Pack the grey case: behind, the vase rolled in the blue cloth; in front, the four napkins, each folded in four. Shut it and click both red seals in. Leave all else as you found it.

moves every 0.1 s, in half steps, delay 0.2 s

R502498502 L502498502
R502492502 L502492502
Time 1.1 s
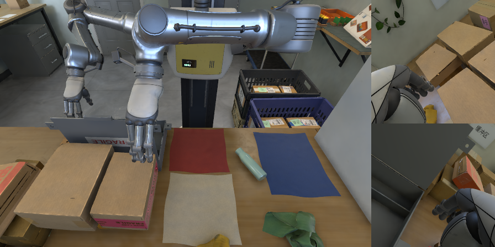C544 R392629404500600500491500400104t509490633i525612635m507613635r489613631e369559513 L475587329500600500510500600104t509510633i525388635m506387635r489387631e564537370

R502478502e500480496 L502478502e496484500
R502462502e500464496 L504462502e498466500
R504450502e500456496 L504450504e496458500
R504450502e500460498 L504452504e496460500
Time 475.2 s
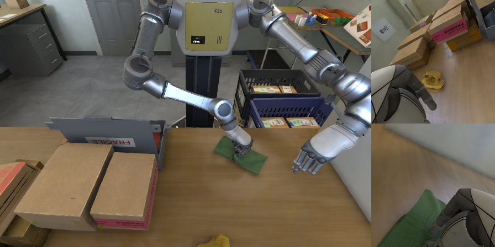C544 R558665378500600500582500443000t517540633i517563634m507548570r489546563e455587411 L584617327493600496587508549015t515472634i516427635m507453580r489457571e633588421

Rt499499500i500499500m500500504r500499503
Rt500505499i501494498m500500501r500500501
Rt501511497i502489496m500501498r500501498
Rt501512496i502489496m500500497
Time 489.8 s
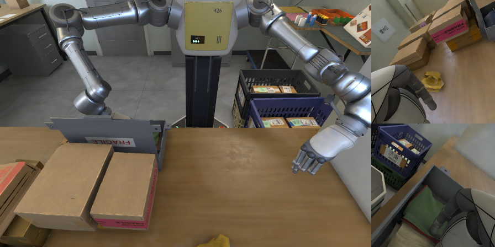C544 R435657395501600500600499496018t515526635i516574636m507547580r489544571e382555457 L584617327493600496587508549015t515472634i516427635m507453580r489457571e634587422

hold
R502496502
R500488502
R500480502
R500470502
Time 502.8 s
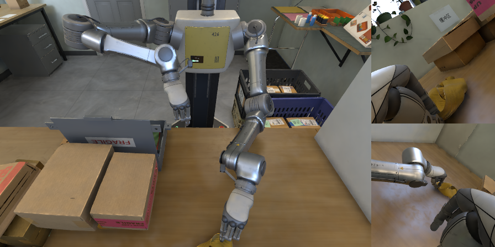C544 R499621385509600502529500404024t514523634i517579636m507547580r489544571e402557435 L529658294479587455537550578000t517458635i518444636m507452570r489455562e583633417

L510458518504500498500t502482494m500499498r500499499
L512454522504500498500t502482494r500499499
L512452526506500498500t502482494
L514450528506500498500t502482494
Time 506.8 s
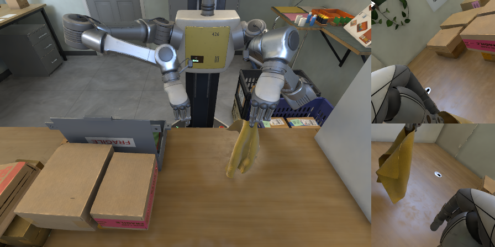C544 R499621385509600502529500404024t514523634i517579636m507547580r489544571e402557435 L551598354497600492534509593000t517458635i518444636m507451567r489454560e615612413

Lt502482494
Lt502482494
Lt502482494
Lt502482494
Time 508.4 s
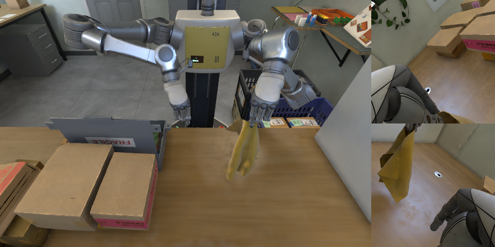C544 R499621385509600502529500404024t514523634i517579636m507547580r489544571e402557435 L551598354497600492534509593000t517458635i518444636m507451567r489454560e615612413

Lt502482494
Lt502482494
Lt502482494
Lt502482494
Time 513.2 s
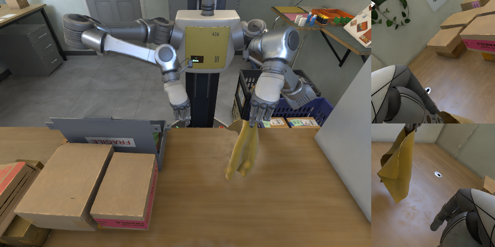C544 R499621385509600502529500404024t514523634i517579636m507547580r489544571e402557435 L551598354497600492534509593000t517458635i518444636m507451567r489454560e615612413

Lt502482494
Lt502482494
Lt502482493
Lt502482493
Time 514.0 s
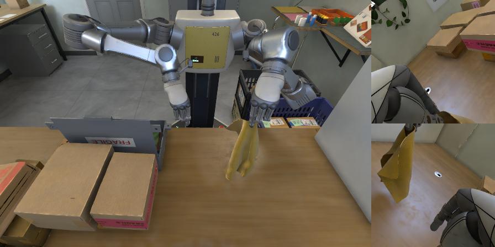C544 R499621385509600502529500404024t514523634i517579636m507547580r489544571e402557435 L551598354497600492534509593000t517458635i518444636m507451567r489454560e615612413

Lt502482494
Lt502482494
Lt502482493
Lt502482493
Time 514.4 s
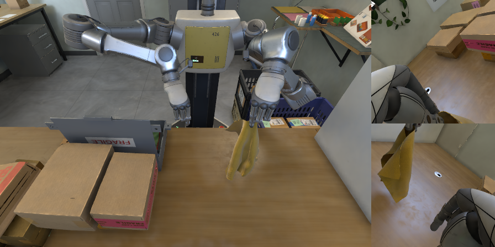C544 R499621385509600502529500404024t514523634i517579636m507547580r489544571e402557435 L551598354497600492534509593000t517458635i518444636m507451567r489454560e615612413

Lt502482494
Lt502482494
Lt502482494
Lt502482494
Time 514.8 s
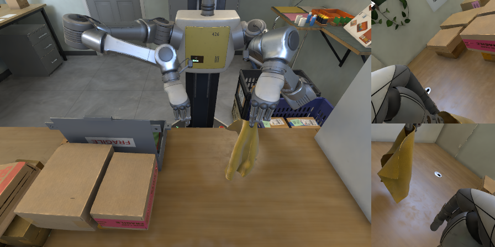C544 R499621385509600502529500404024t514523634i517579636m507547580r489544571e402557435 L551598354497600492534509593000t517458635i518444636m507451567r489454560e615612413

Lt502482494
Lt502482494
Lt502482494
Lt502482493
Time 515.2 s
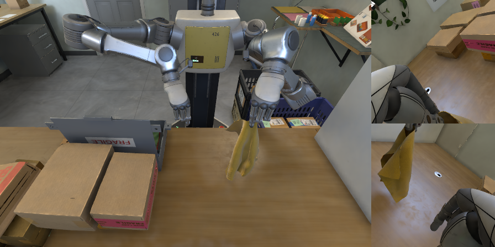C544 R499621385509600502529500404024t514523634i517579636m507547580r489544571e402557435 L551598354497600492534509593000t517458635i518444636m507451567r489454560e615612413

Lt502482493
Lt502482494
Lt502482494
Lt502482494
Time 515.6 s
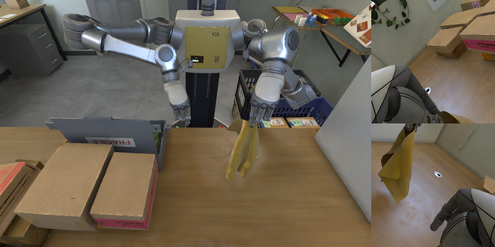C544 R499621385509600502529500404024t514523634i517579636m507547580r489544571e402557435 L551598354497600492534509593000t517458635i518444636m507451567r489454560e615612413

Lt502482494
Lt502482494
Lt502482494
Lt502482494
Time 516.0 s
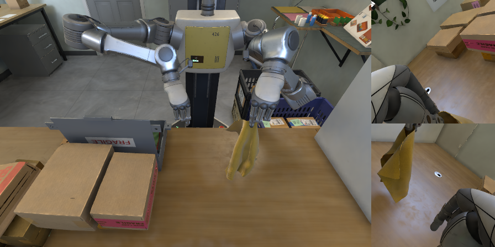C544 R499621385509600502529500404024t514523634i517579636m507547580r489544571e402557435 L551598354497600492534509593000t517458635i518444636m507451567r489454560e615612413

Lt502482493
Lt502482493
Lt502482494
Lt502482494
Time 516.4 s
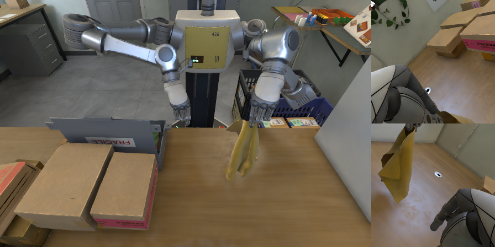C544 R499621385509600502529500404024t514523634i517579636m507547580r489544571e402557435 L551598354497600492534509593000t517458635i518444636m507451567r489454560e615612413

Lt502482494
Lt502482494
Lt502482494
L500496502t502482494
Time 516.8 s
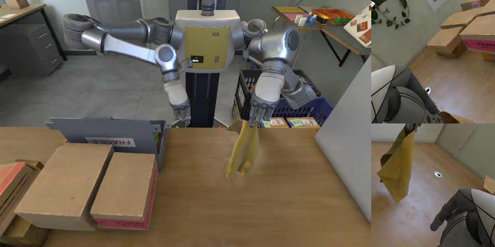C544 R499621385509600502529500404024t514523634i517579636m507547580r489544571e402557435 L551598354497600492534509593000t517458635i518444636m507451567r489454560e615612413

R500490502e502494498 L500488502t502482493e500490500
R500476502e502478498 L500476502t502482493e500476500
R500460504e502464498 L502460504t502482494e500464500
R502448504e502456498 L502448504t502482494e498454498
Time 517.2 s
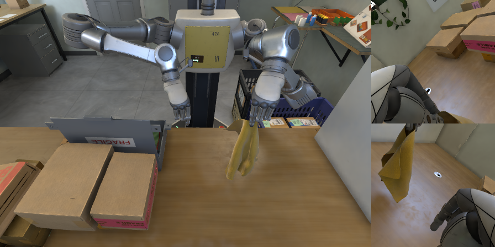C544 R499619385509600502529500404024t514523634i517579636m507547580r489544571e402555435 L551596354497600492534509593000t517458635i518444636m507451567r489454560e615610413

R502444502e502452498 L500444502t502482494e496450496
R500448502e502454498 L500448502t502482494e498452498
R500454502e502456498 L500454502t502482494e500456500
R500456502e502458498 L502454502t502482494e500456500
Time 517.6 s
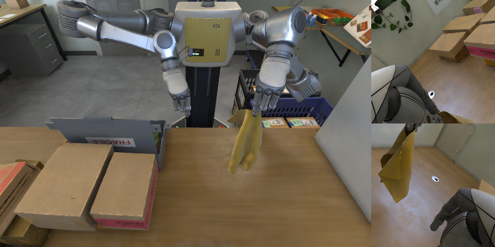C544 R499608385509600502529499404024t514523634i517579636m507547580r489544571e402544436 L551584354497600492534509594000t517458635i518444636m507451567r489454560e615599412

R500456502e502460496 L502456502t502482494e498458500
R500458502e502460496 L500458504t502482493e498460500
R502466502e504466494 L500466504t502482493e500466504
R502480502e504480494 L500480502t502482494e502478502
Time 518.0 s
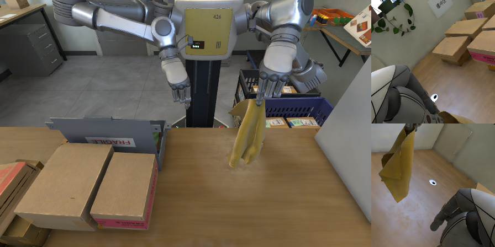C544 R499598385509600502529500404024t514523634i517579636m507547580r489544571e402535436 L551575354497600492534509594000t517458635i518444636m507451567r489454560e615590413

Lt502482494
Lt502482494
Lt502482494
Lt502482494
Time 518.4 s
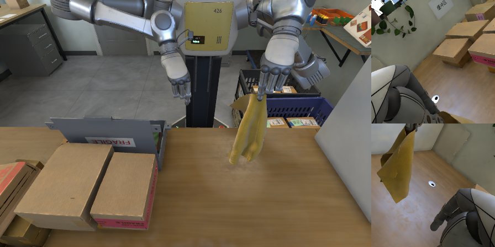C544 R499596385509600502529500404024t514523634i517579636m507547580r489544571e402532435 L551573354497600492534509593000t517458635i518444636m507451567r489454560e616587413

Lt502482494
Lt502482494
Lt502482493
R502498500500502498500 L502498502t502482493
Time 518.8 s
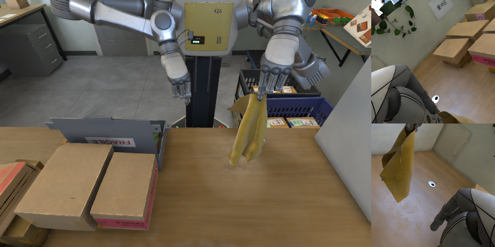C544 R499596385509600502529500404024t514523634i517579636m507547580r489544571e402532435 L551573354497600492534509593000t517458635i518444636m507451567r489454560e616587413

R506498498502504492500i499499500 Lt502482494
R510496496504508486500 Lt502482494
R512496494506512482500t500501500 Lt502482494
R514494492508514478500i500499500 Lt502482494
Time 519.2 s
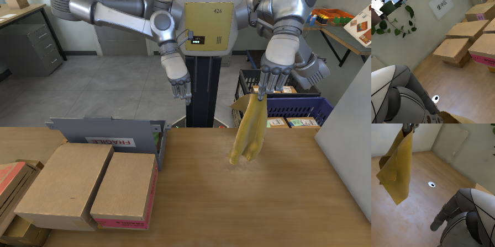C544 R500596384514599503525500403024t514523634i516579636m507547580r489544571e401533435 L551573354497600492534509593000t517458635i518444636m507451567r489454560e616587413

R518494492508516474500 Lt502482494
R520496490508516472500 Lt502482494
R518496490508516472500i500499500 Lt502482493
R518496490508516472500 Lt502482493
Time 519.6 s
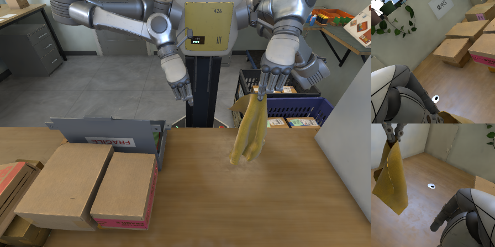C544 R504595382533594507514502401023t514524634i516578636m507547580r489544571e400538435 L551573354497600492534509593000t517458635i518444636m507451567r489454560e616587413

R520496490508516472500t500501500i500499500 Lt502482494
R520496490508516472500 Lt502482494
R520496492508518472500t500501500i500499500 Lt502482494
R520498492508518470500 Lt502482494
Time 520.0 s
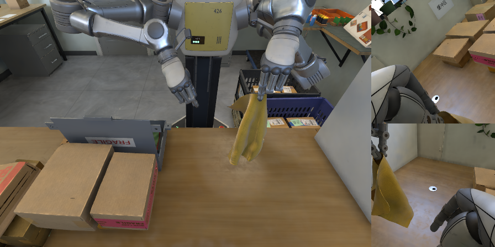C544 R509594379552585507503506400022t514524634i516578636m507547580r489544571e399545435 L551573354497600492534509593000t517458635i518444636m507451567r489454560e616587413

R520498490508516472500t500501500i500498500e500536496 Lt502482494
R520498490508516472500 Lt502482494
R520498492508516472500t500501500 Lt502482494
R520498492508516472500 Lt502482493
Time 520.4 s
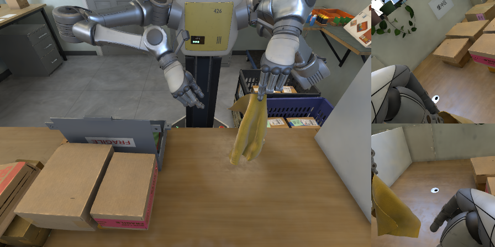C544 R514593376570571504492513401021t514525634i516576636m507547580r489544571e398553435 L551573354497600492534509593000t517458635i518444636m507451567r489454560e616587413

R520498492508518472500t500501500 Lt502482493
R522498492508518470500 Lt502482494
R522498492508516472500i500499500 Lt502482494
R520498492508516474500 Lt502482494
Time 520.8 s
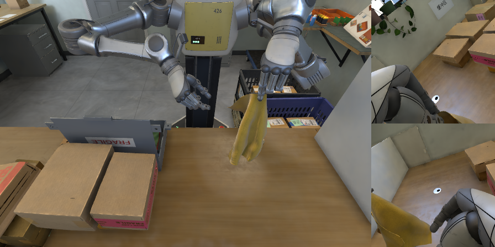C544 R519593374584555498484522404020t514526634i517576636m507547580r489544571e399565434 L551573354497600492534509593000t517458635i518444636m507451567r489454560e616587413

R516498494508514476500 Lt502482494
R514498498506510482500 Lt502482494
R512498500502508488500 Lt502482494
R506498500 Lt502482494
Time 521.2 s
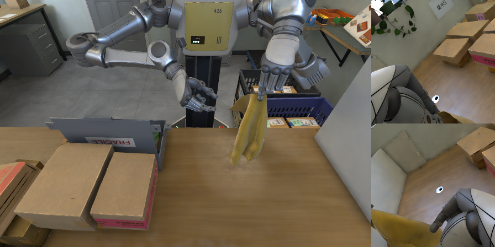C544 R523592372591540493479531407019t515526634i517575636m507547580r489544571e402576434 L551573354497600492534509593000t517458635i518444636m507451567r489454560e616587413

R502500502500502498500 Lt502482493
R502498502500500498500e500494498 Lt502482493
Re500494498 Lt502482494
Lt502482494
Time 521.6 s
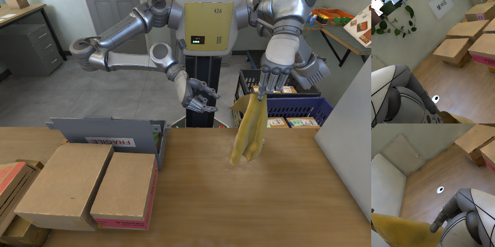C544 R523592371592537490478532408019t515526634i517575636m507547580r489544571e402578434 L551573354497600492534509593000t517458635i518444636m507451567r489454560e616587413

Lt502482494
Lt502482494
Lt502482494
Lt502482494
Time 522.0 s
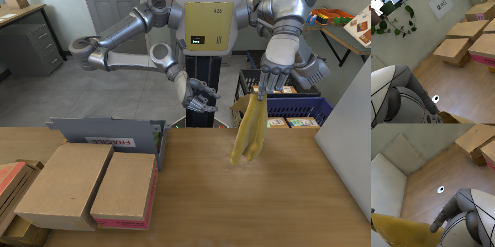C544 R523592371592537491478532408019t515526634i517575636m507547580r489544571e402578434 L551573354497600492534509593000t517458635i518444636m507451567r489454560e616587413

Lt502482493
Lt502482493
Lt502482494
Lt502482494
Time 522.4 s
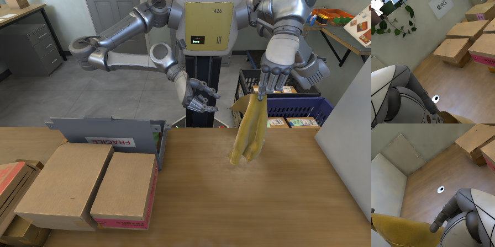C544 R523592371592537491478531408019t515526634i517575636m507547580r489544571e402578434 L551573354497600492534509593000t517458635i518444636m507451567r489454560e616587413

Lt502482494
Lt502482494
Lt502482494
Lt502482494
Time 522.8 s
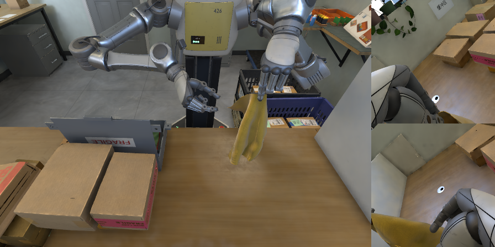C544 R523592371592537491478531408019t515526634i517575636m507547580r489544571e402578434 L551573354497600492534509593000t517458635i518444636m507451567r489454560e616587413

Lt502482494
Lt502482493
Lt502482493
Lt502482494
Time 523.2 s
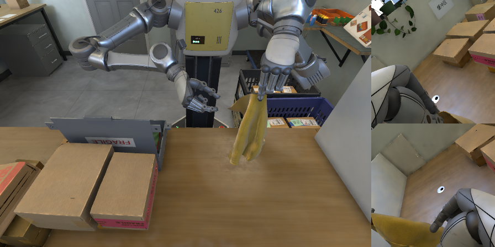C544 R523592371592537491478531408019t515526634i517575636m507547580r489544571e402578434 L551573354497600492534509593000t517458635i518444636m507451567r489454560e616587413

Lt502482494
Lt502482494
Lt502482494
Lt502482494
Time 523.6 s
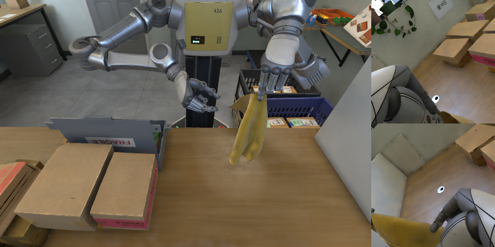C544 R523592371592537491478531408019t515526634i517575636m507547580r489544571e402578434 L551573354497600492534509593000t517458635i518444636m507451567r489454560e616587413

Lt502482494
Lt502482494
Lt502482493
Lt502482493
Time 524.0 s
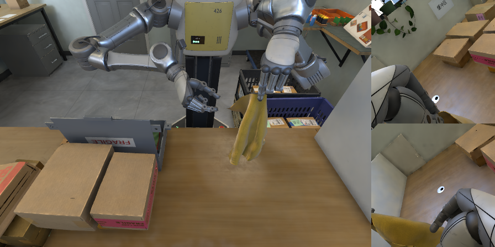C544 R523592371592537491478531408019t515526634i517575636m507547580r489544571e402578434 L551573354497600492534509593000t517458635i518444636m507451567r489454560e616587413

Lt502482494
Lt502482494
Lt502482494
Lt502482494
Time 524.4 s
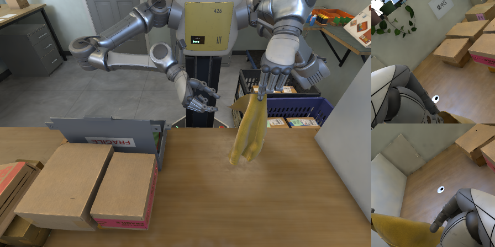C544 R523592371592537491478531408019t515526634i517575636m507547580r489544571e402578434 L551573354497600492534509593000t517458635i518444636m507451567r489454560e616587413

Lt502482494
Lt502482494
Lt502482493
Lt502482493
